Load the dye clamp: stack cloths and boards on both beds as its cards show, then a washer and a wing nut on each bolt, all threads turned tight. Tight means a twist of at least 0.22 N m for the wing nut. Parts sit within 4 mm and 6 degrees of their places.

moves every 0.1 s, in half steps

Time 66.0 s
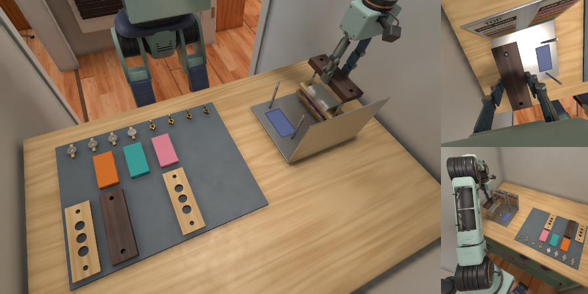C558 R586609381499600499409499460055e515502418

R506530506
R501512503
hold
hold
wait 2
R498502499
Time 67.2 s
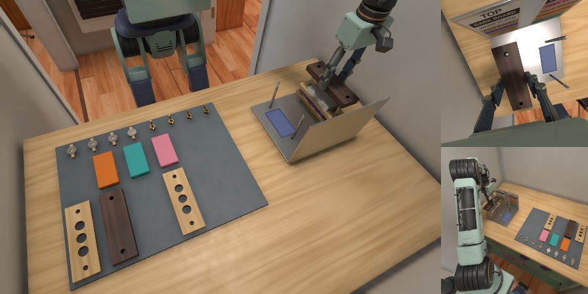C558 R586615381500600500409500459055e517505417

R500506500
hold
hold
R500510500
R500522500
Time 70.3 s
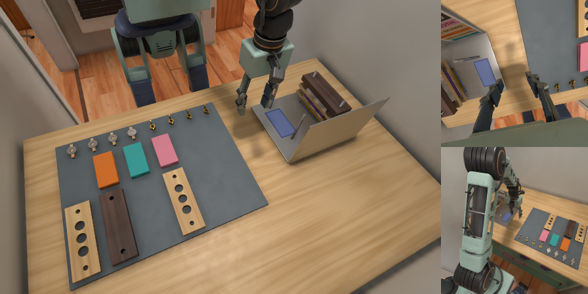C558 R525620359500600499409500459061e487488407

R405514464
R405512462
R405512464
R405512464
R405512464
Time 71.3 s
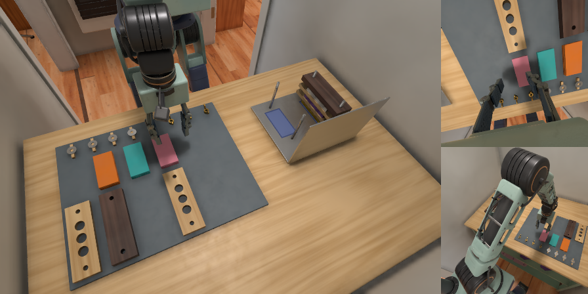C558 R472627339500600500409500459061e461490395

R405514464
R408516465
R418516468
R438520477499500502500
R465522486
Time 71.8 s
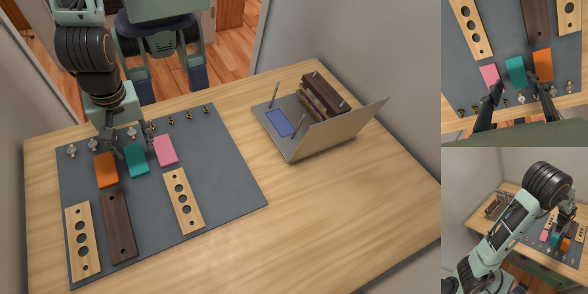C558 R450632331500600500409500460061e449496389

R485514493
hold
hold
hold
R500512500
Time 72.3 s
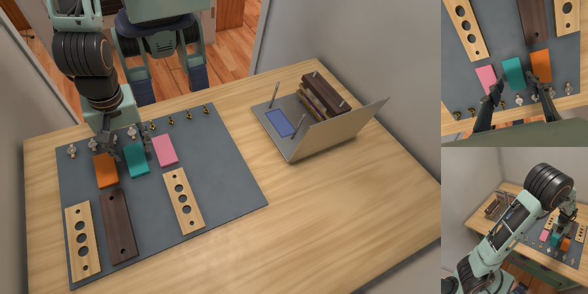C558 R449633330499600500409499460061e448497388

R500526500
R500536500
R500538500
R501532498
R501522498
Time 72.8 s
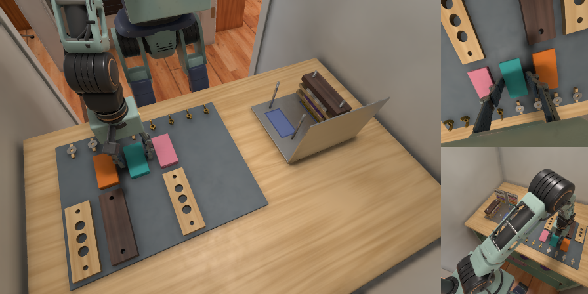C558 R449642330499600500409499460061e448503383

R500510500
hold
hold
R500500500500500500477
hold
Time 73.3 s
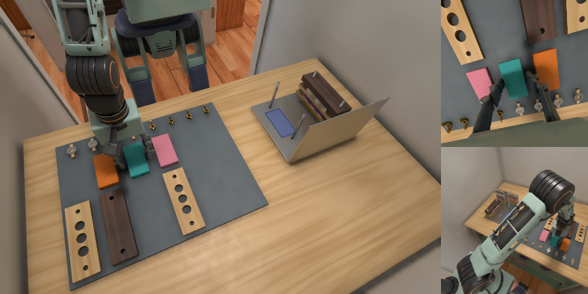C558 R449643330499600500409499460057e448503383

hold
hold
hold
hold
R500498500
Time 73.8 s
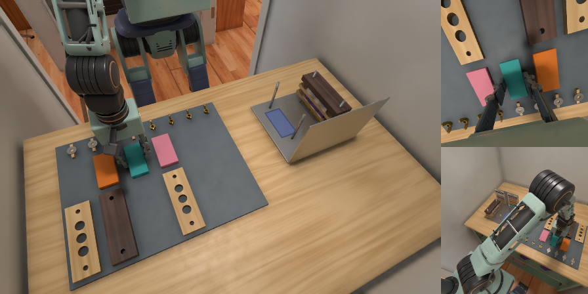C558 R449643330499600500409499460045e448503383

R500482500
R502462501500500500492
R509436503
R522420510
R549426519
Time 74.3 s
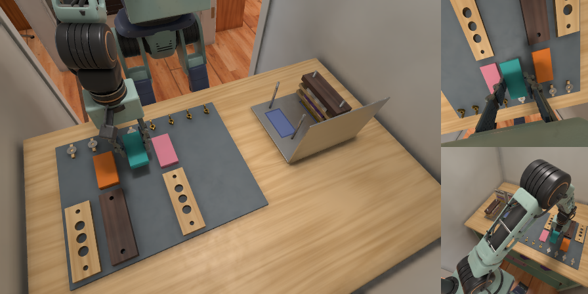C558 R453628332499600499408499460044e449495389

R571442526
R587462531
R594474534
R596478535
R596478535
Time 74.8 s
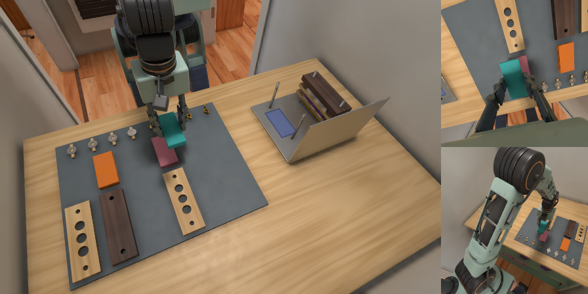C558 R478618340499600499408499460044e461486399

R596478535
R594478534
R596480535
R594480534
R596478535
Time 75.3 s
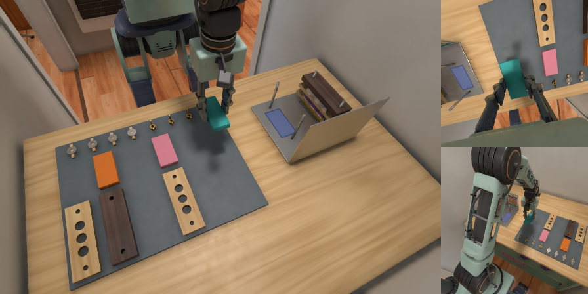C558 R504613350499600499408499460044e473483406

R594478534
R596478535
R596478535
R596478535
R596478535
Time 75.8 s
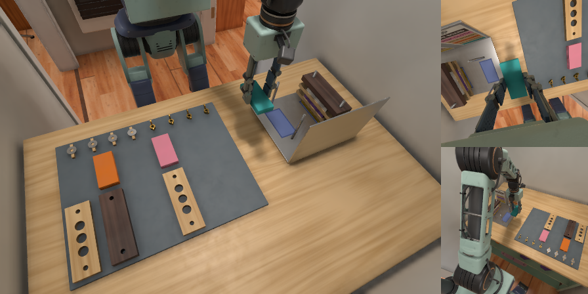C558 R531606359499600499408499460044e484484411

R590480533
R585482529
R566488522
R547498518e515510499
R536518512
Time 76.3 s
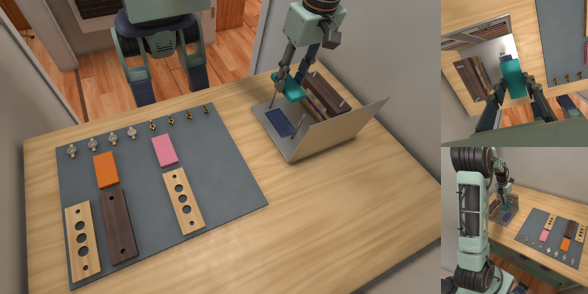C558 R549604366499600499408499460044e492487413

R532538511
R528542510
R522536510
R511520504
hold
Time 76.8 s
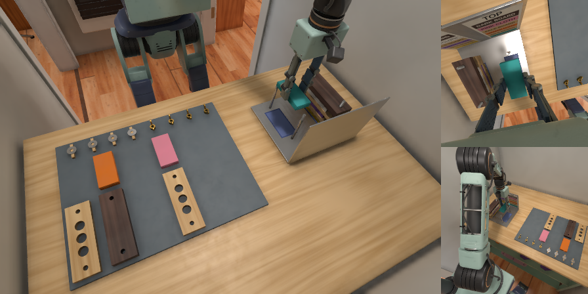C558 R555612367499600499408499460044e498492411

hold
hold
R500514500500498500500
R500532500
R499556502500498500500
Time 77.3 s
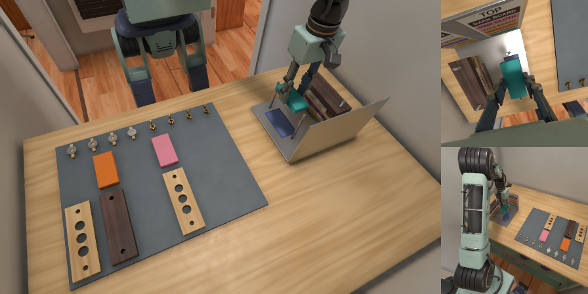C558 R555617367499600499409499459044e499494410

R499570502
R500578500
R500580500
R500570500
R498558499
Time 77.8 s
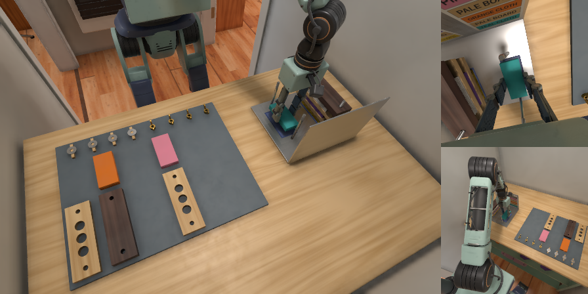C558 R555637367499600499409499458044e506504404

R498538499
R500524500
R500510500
R500502500500500500517
R500500500
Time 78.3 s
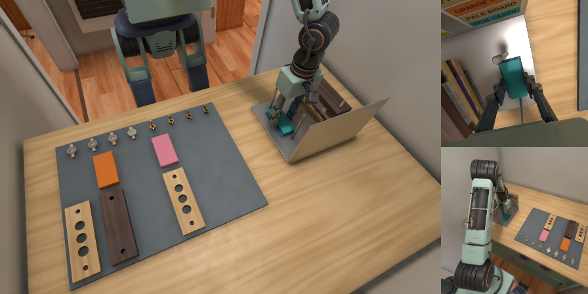C558 R555642367499600499409499458047e508508403

hold
hold
hold
hold
R500482500
R497460497
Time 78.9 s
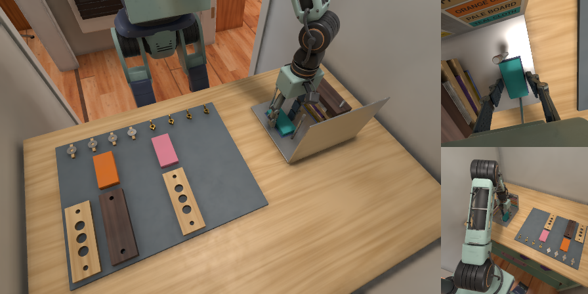C558 R555641367499600499409499458061e507507403

R487440487
R472434476
R451452456500500500500
R434474440500500500506
R426490433
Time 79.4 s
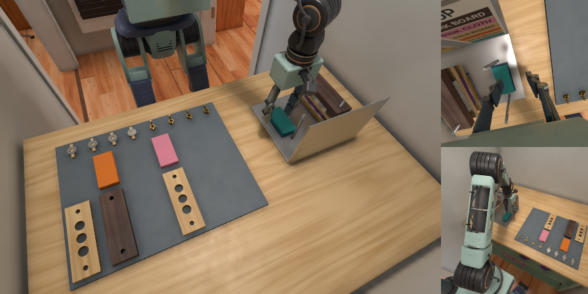C558 R545627358500600499409499458063e497499402

R422498429
R424500430
R425500428
R424500430500502500500
R422502429
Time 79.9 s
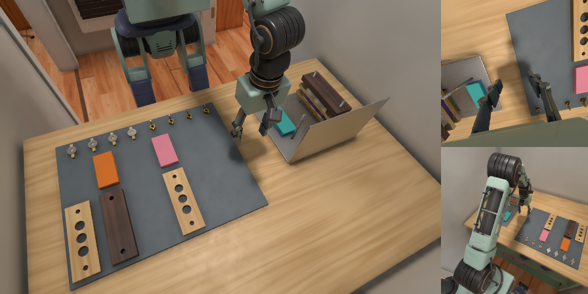C558 R523627339500600500409500459067e485500393

R424500430
R424500430
R422500429
R424500430
R422500429
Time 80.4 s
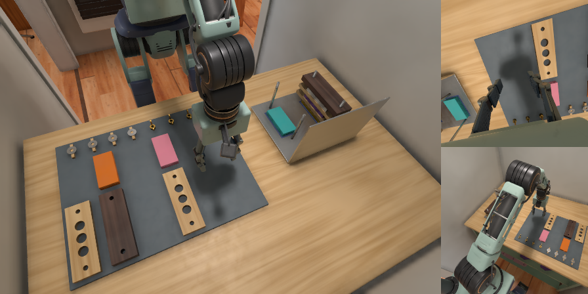C558 R502627320500600500409500459067e474505384

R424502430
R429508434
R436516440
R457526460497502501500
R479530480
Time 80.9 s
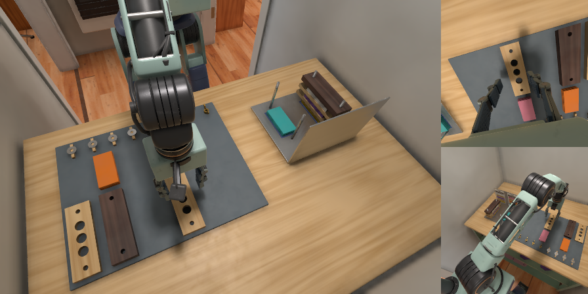C558 R484630303500600500409500459067e465516376

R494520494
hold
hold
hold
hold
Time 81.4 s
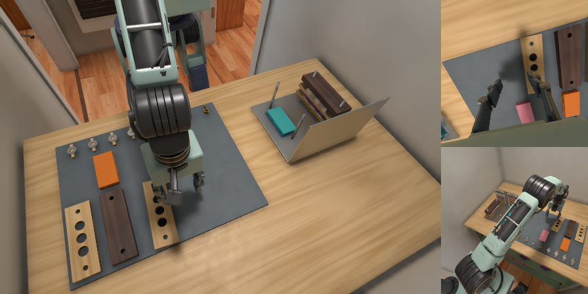C558 R483633303499600499408499460067e465517375

R488500492500502500500
R474500483500504500500
R458500475500506500500
R448500472500508500500
R454500474500508500500
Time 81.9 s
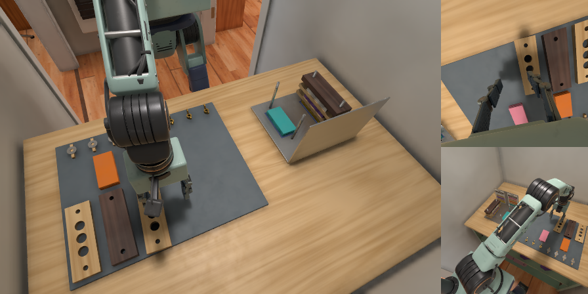C558 R476633299499600499407499463067e461521374

R468500481
R484500490500502500500
hold
R500500500
hold
R498500499
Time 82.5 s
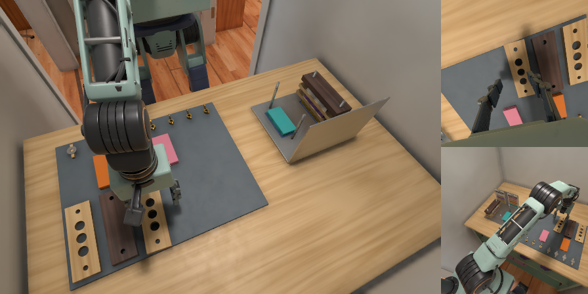C558 R471633295499600499406499466067e459523372

R489500501
R478500503500502500500
R473500504
R475500504
R486500504
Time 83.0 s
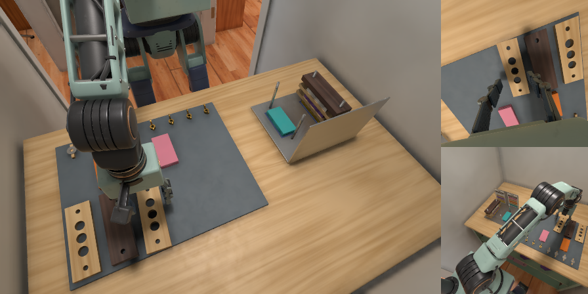C558 R465633296499600499406499467067e456521373

R496500501
hold
hold
R500512500500502500500
R500526500
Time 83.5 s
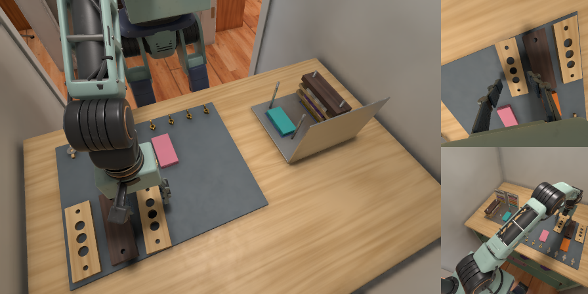C558 R465634296499600499405499467067e456522373

R500536500
R500538500
R500532500
R498522499
R498512499
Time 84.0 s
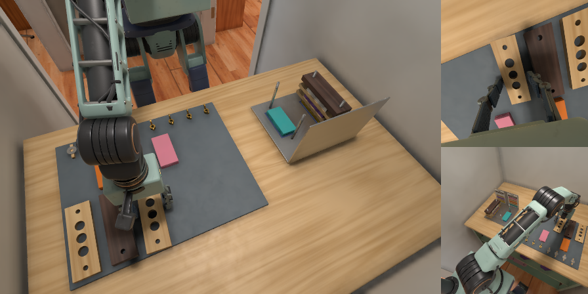C558 R465642296499600499405499468067e456527371

R500504500
hold
R500498500500500500477
hold
hold
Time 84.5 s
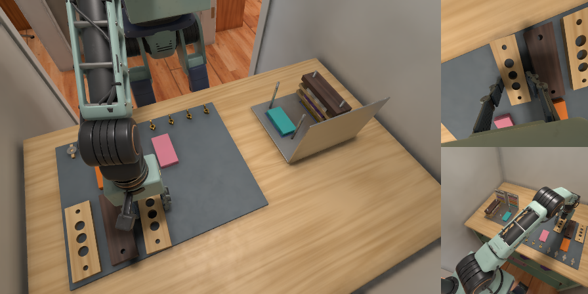C558 R465643296499600499405499468056e456527371

hold
hold
hold
R500498500
R500482500
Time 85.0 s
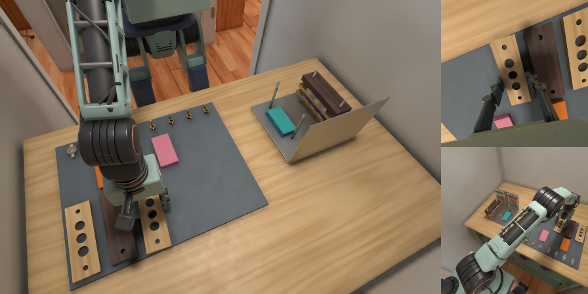C558 R465642296499600499405499468055e456527371

R501460503
R508434507e494456517
R518418515
R539426534502498501500
R561444550
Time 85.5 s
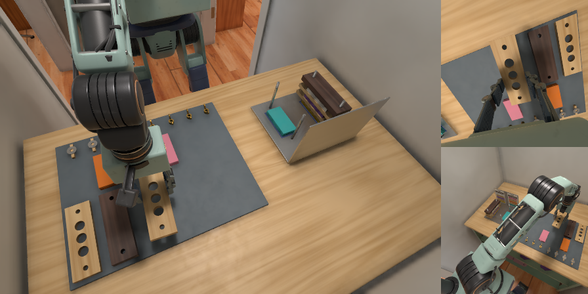C558 R471625302499600499406499467055e457514376

R572462560502498501500
R575472565
R577478566503498499500
R579480567501496498500
R579480567
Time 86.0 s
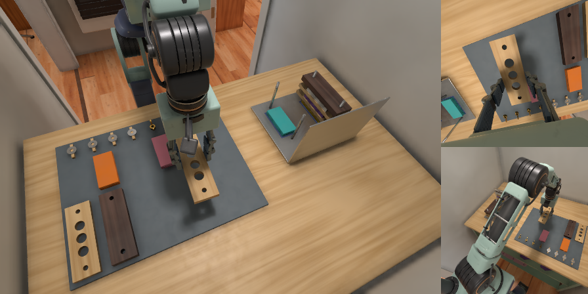C558 R492618319500600499406499465055e467500387

R579478567502498501500
R578478564502498501500
R577478566
R576478568500496500500
R577478566
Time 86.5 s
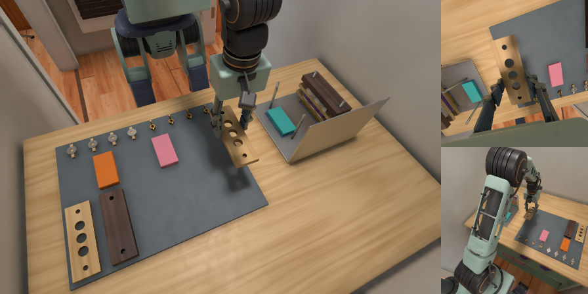C558 R511612336499600499407499463055e476491398

R579478567
R579478567503498499500
R577478566
R575480565500498500500
R579480567500496500500
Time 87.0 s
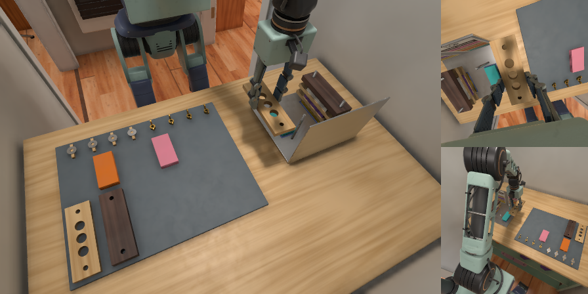C558 R535606356499600499408499461055e485487408

R578480564
R572484560
R564492555501498498500
R547512541
R530534525
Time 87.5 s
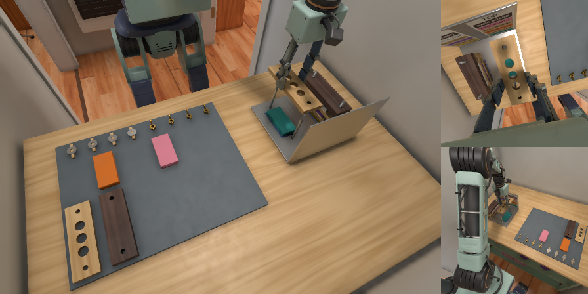C558 R552605370500600499409499460055e493487414

R517544512
R507540504
R500522500500498500500
R498506499
hold
hold
